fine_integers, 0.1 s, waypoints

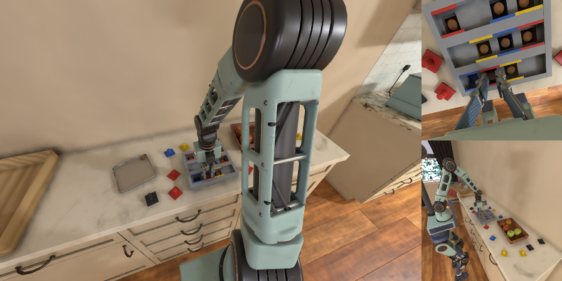R 400 -2 49, 0 0 -100, 1 -100 0, 18. Base. Camera -1 110 637, 70 -22 -68, -30 -95 0
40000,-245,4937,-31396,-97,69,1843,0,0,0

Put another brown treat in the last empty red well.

40023,-246,4910,-31399,-93,41,1028,29,17,-5
